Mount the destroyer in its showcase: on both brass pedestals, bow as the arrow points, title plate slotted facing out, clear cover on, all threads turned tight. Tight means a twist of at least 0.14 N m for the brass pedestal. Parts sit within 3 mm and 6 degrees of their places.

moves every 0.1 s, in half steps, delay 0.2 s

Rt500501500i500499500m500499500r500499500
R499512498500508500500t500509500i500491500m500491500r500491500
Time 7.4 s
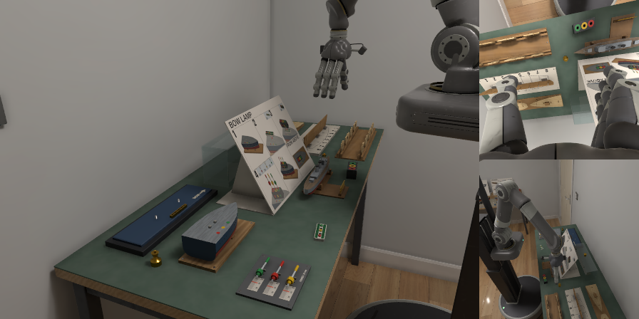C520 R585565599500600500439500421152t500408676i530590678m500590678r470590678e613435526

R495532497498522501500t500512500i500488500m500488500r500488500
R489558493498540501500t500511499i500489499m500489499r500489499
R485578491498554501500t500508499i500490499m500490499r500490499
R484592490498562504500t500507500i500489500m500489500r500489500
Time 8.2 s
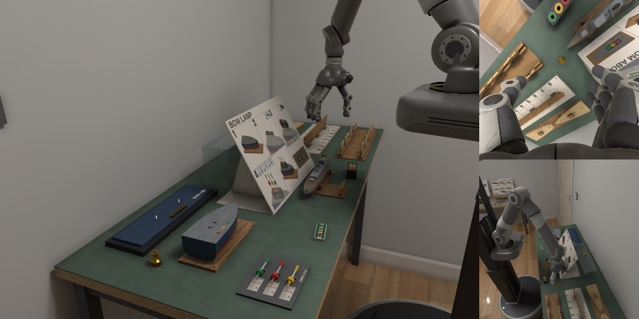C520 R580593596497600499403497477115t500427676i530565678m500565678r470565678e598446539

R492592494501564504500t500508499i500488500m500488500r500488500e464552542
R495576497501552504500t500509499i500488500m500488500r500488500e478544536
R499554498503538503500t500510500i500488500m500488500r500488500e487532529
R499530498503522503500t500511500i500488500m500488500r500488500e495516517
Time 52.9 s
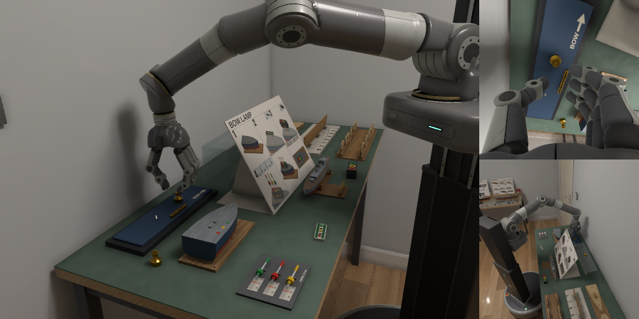C520 R449610493507600500600493501037t500469676i530527678m500529678r470527678e524499450

R498498446500392500500
R498498446500392500500
R498500446500392500500
R498500446500394500500
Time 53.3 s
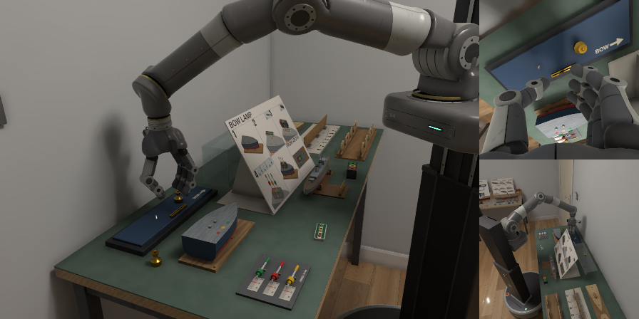C520 R449610481504600505566493575036t500469676i530528678m500529678r470528678e527492447

R498500446500394500500
R500502447500392500500
R498500446500392500500
R498500446500392500500
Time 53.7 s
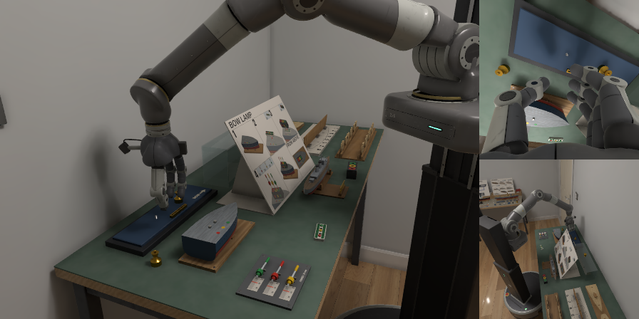C520 R448610469499600507489493599036t500469676i530528678m500529678r470528678e530486447

R497500448500394500500
R499502449498394499500
R498504446498392499500
R497504448500392500500
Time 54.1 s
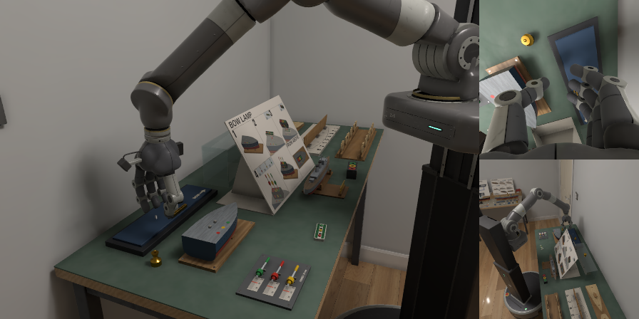C520 R447610457494600505420493559036t500469676i530528678m500529678r470528678e531482451

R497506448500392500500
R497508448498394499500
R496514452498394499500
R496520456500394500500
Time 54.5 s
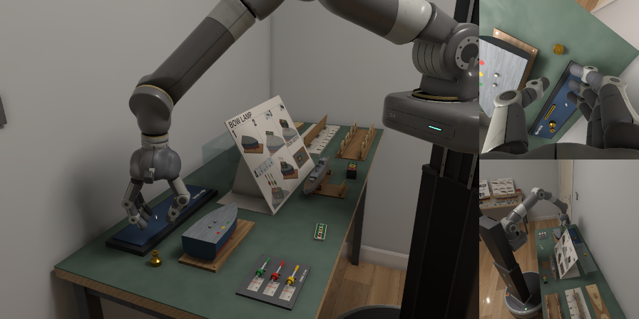C520 R447611445493600499402493480036t500469676i530528678m500529678r470528678e529483456

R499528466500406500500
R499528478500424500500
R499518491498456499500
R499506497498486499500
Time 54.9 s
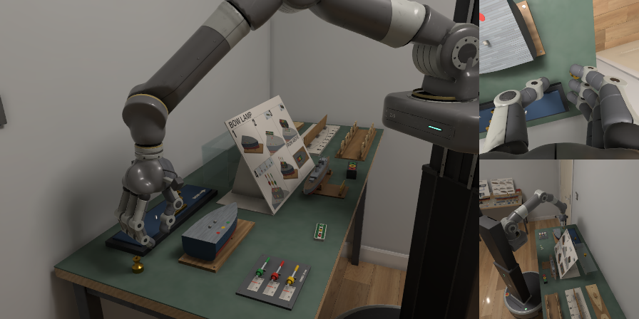C520 R446616436496600495442494419036t500469676i530528678m500529678r470528678e526490460

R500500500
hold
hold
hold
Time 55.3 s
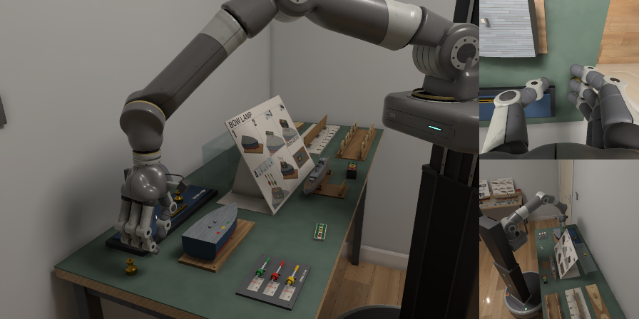C520 R446618435497600494453493412036t500469676i530528678m500529678r470528678e525491461

R486500491
R471500481
R459500473
R454498469501498503500
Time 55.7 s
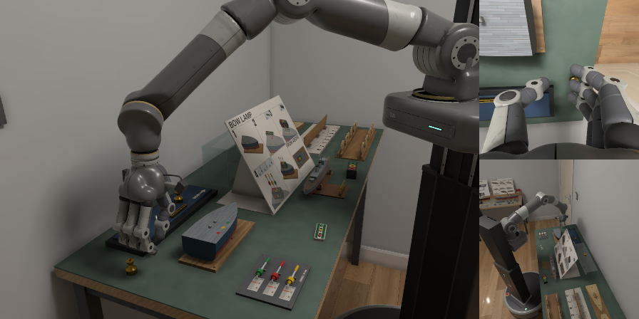C520 R443618433497600494453493412036t500469676i530528678m500529678r470528678e524494460

R460498475
R471500481
R484500490
hold
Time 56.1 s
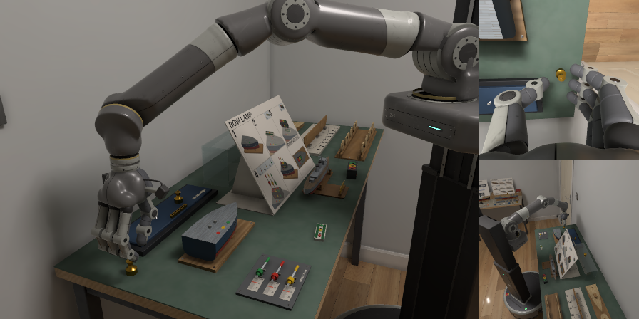C520 R434617428497600494454493412036t500469676i530528678m500529678r470528678e522505455

hold
R500500500
R498504499
R500522500
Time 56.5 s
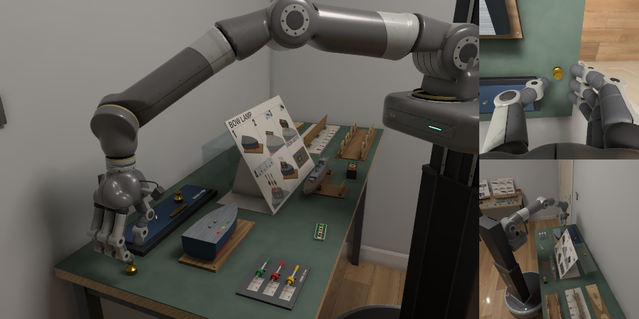C520 R434617427496600494454493412036t500469676i530528678m500529678r470528678e522506455

R502540501
R502548501
R498542499
R500526500498500499500
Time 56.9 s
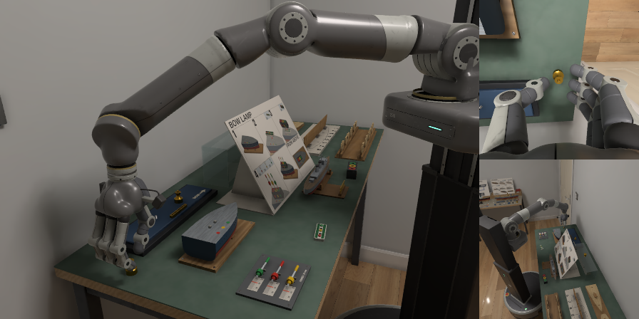C520 R434625428497600494454493412036t500469676i530528678m500529678r470528678e521511455

hold
hold
hold
R500500500t500504500i500496500m500496500r500496500
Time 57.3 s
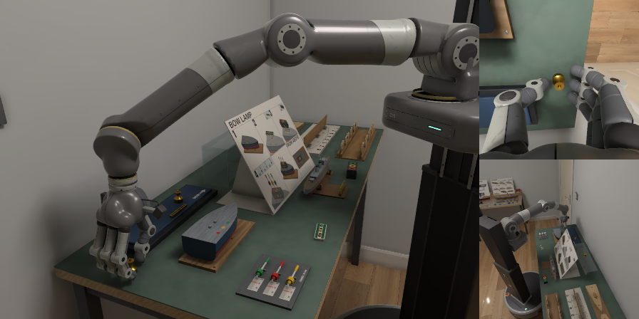C520 R434628427497600493454493412036t500469676i530528678m500529678r470528678e521514455

Rt500505500i500495500r500495500
Rt500505500i500495500m500495500
Rt500505500i500495500m500495500r500495500
Rt500505500i500495500m500496500r500495500
Rt500505500i500495500m500495500r500495500
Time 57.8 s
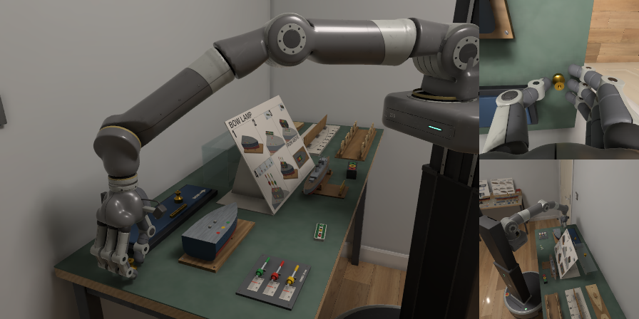C520 R434628427497600493454493412027t500474676i530523678m500524678r470524678e521514455

Rt500505500i500495500m500495500r500495500
Rt500505500i500495500r500495500
Rt500505500i500495500m500495500r500495500
Rt500505500i500496500m500495500r500495500
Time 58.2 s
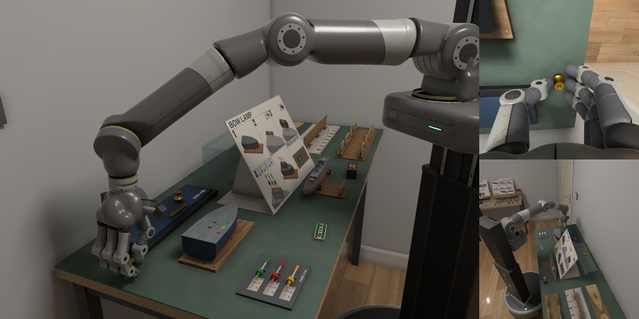C520 R434628427497600493454493412016t500479676i530518678m500519678r470518678e521514455

Rt500499500i500497500m500495500r500497500
Rt500506498i500497499m500497499r500498499
R500498500500498500500t500512494i500494497m500494497r500495497
R499480502500490500500t500515493i500494496m500493496r500494497
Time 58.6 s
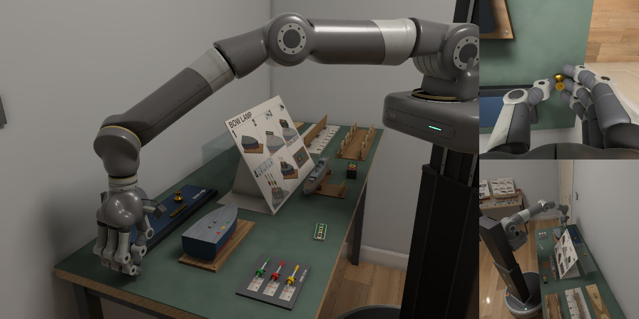C520 R434628427497600493454493412011t500482676i530513678m500516679r470513678e521514455

R500454506500478500500t500511495i500496498r500496498
R502430524500454500500i500497499m500489496r500497499
R504422544500434500500t500509497m500488496
R505430570500424500500i500498500m500487496r500498500
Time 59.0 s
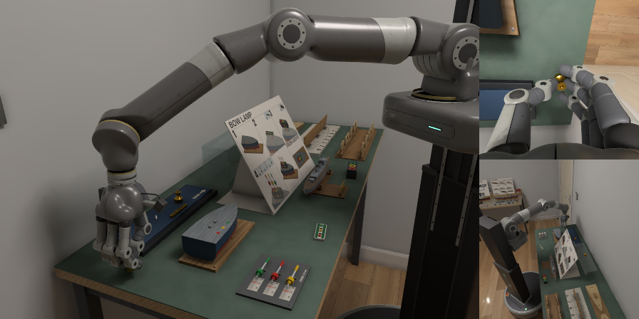C520 R434621429498600493466493406007t500487673i530508675m500518678r470508675e522507458

R506446591500418500500
R508464604501418498500
R509480609501418498500t500507497
R506492610500418500500t500506498i500501501m500490497r500501501
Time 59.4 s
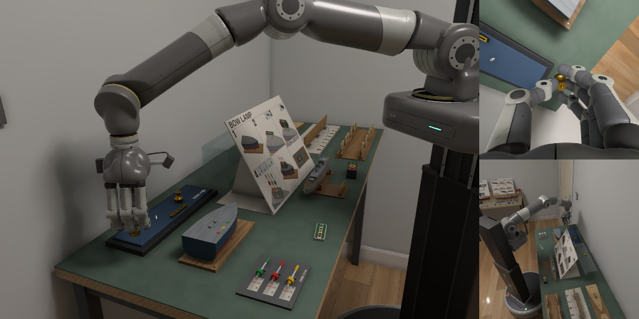C520 R435608445501600493524493403007t500488674i530506675m500518678r470506675e523498471

R507504606500418500500t500505498m500491497r500502501
R509522596501422498500t500504499
R506538580501430498500t500504499i500501501m500492498
R502538547500450500500t500503499i500502501r500502501
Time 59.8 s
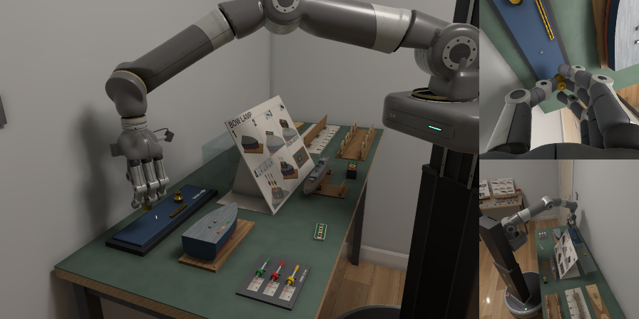C520 R437607469505600495576493435007t500487674i530506676m500518678r470507676e523499484

R504534518500470500500t500503499e497530522
R502526505502480501500t500502500m500493498e500536536
R499514504502488501500t500501500r500501501e504526531
Ri500501501m500494498r500501501
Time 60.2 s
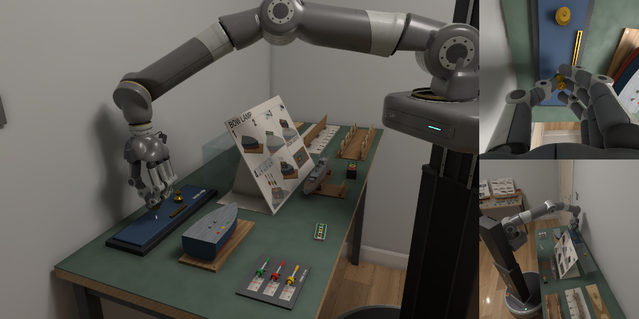C520 R438615478507600497593492465008t500486675i530508677m500517679r470509677e523507491

Rt500501500i500502501r500502501
Rm500495498
Rt500500499i500502500m500496498
Rt500501499m500496499r500501500
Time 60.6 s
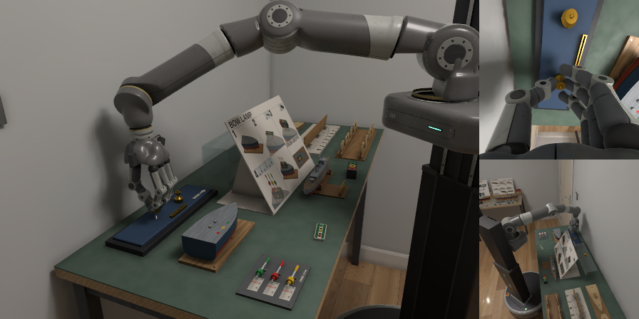C520 R438616478507600498594493468009t500485676i530509677m500517679r470510678e523508492

R500504500502500501500m500497499r500501500
R498516499504500501500m500496499
R499522497t500504499i500499500m500495498r500499500
R499516497m500494498
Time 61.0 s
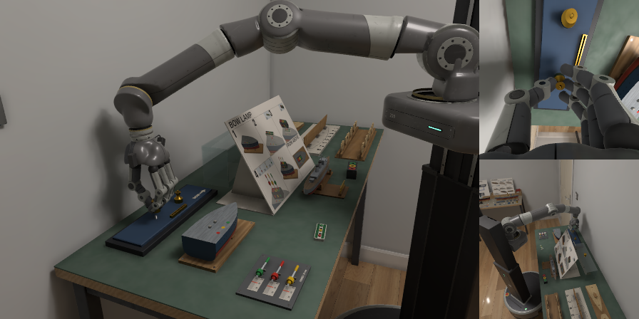C520 R437617479506600499594493468009t500484676i530511677m500516679r470511678e522509492

R498510499
R499508502m500495499
R500506500t500503499
R500502500t500502499m500496499r500501500
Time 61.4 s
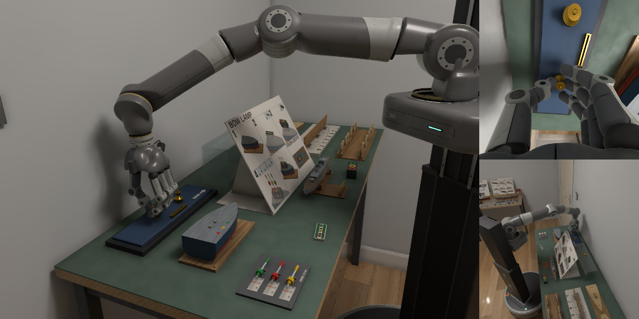C520 R437621478506600499594494468009t500485676i530510677m500516679r470510678e522511491

Rt500501499i500501500
hold
Rt500501500
R500502500500514500500t500505498i500498499m500493497r500498499
R502500501498538499500t500512495i500494498m500489496r500495498
R504498501496566501500t500519491i500491496m500486494r500491496e502482505
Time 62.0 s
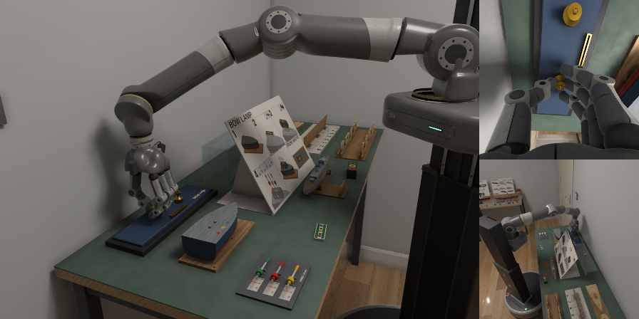C520 R437621478506600499594494466009t500484676i530510677m500516679r470511678e522511491

R504500501497590501500t500519491i500492497m500486494e500468483
R504500499500604500500m500485494e498460457
R505498498500608500500m500484494e497458442
R505498498500608500500t500517492e499462436
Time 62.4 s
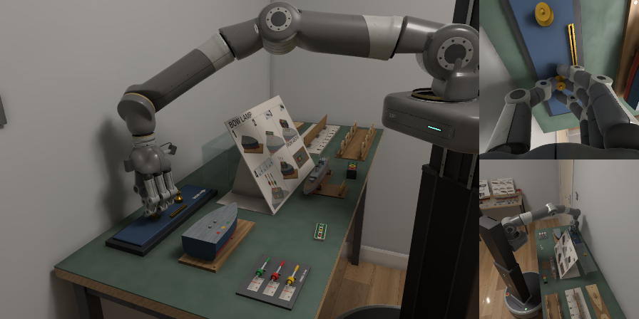C520 R437621479504600494562493422007t500487675i530502674m500517678r470503674e522506488

R503498497500606500500r500499500e499472442
R501498496500604500500
R501498496502602501500
R499498496503602499500
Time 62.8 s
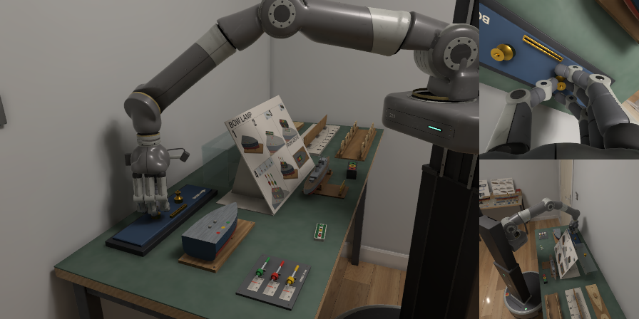C520 R438621479499600493486492401006t500487675i530501674m500517679r470502674e522499477

R498498495501604498500
R498498495500604500500
R498498495502602501500
R495498496502602501500
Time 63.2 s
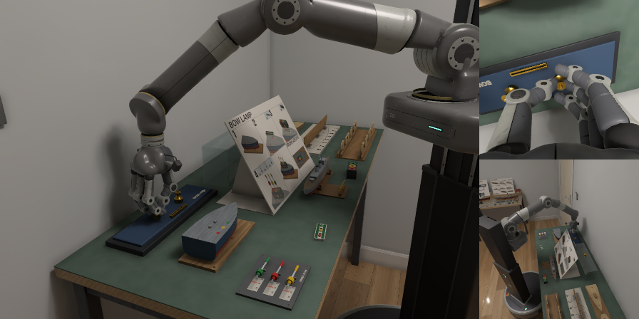C520 R438621479495600495420493441006t500487675i530501674m500517679r470501674e523496469

R495498496502604501500
R494498498500604500500
R494498500501602498500
R494498500501602498500
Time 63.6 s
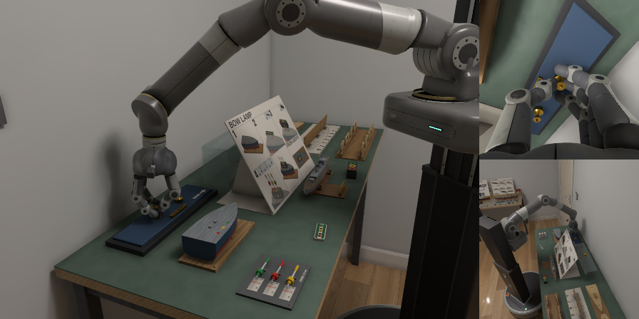C520 R439621478493600501401493515006t500487675i530501674m500517679r470501674e523498459

R493498502502604501500
R493498502502608501500e499540461
R494498504500608500500
R494498504500608500500m500483493
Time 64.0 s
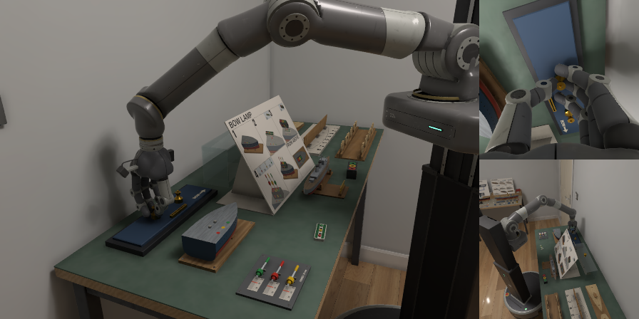C520 R438621478496600506442493581006t500487675i530501674m500517679r470501674e524504449

R496498505500608500500
R496498505500610500500
R497498508500610500500
R499498508500608500500
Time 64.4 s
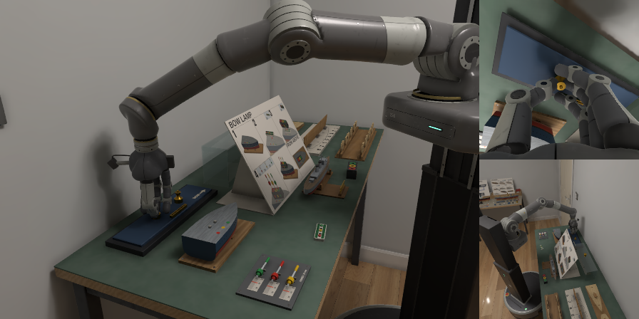C520 R438621478501600507521493598007t500487675i530501674m500517679r470501674e523513447

R500498506500608500500
R502498507500608500500
R502498507500608500500e498526506
R504498506500610500500
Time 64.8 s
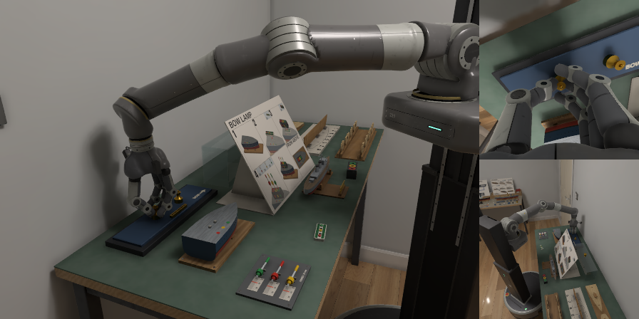C520 R437621478506600504586493551006t500487675i530501674m500517679r470501674e522519448

R504498506500610500500
R505498504500608500500
R506498502499592502500
R504498501500572500500
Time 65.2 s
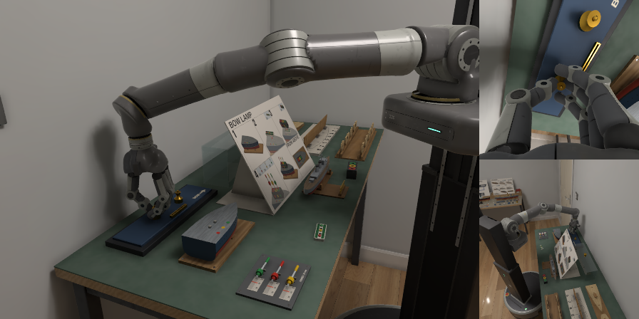C520 R437621479507600498595493470006t500487675i530501674m500517679r470501674e522523449

R504498499500542500500
R504498499
hold
hold
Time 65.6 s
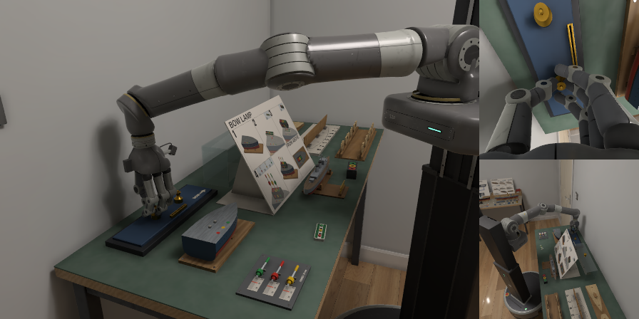C520 R437621479505600495573493432006t500487675i530501674m500517679r470501674e522524448

R505498498500494500500t500509496m500490496
R505498498500486500500t500501500m500499500
R505498498500460500500t500499500i500501500m500502500r500501500
R505500498500432500500t500498500i500503500m500503500r500503500
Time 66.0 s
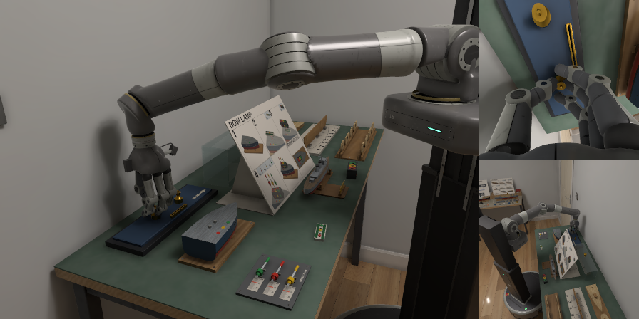C520 R437621479505600495575493434007t500487675i530501674m500517679r470501674e522523448

R503500497500410500500t500497499i500505500m500504500r500505500e501496498
R501500496500396500500
R501500496502390501500t500498499m500499500
R501500498500392500500m500499500
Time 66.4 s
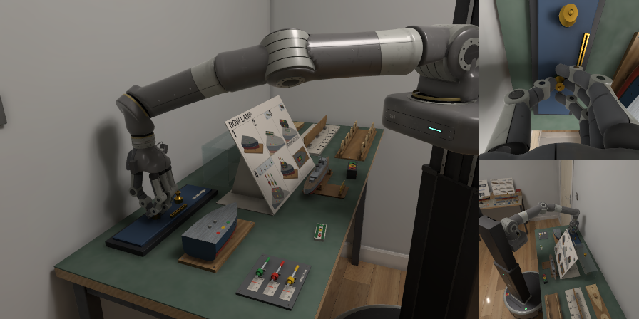C520 R438621479507600498598493483014t500482676i530504674m500520679r470505674e522522449

R501500498500394500500
R500500500500396500500
R501498498500396500500
R502500501500394500500t500501500
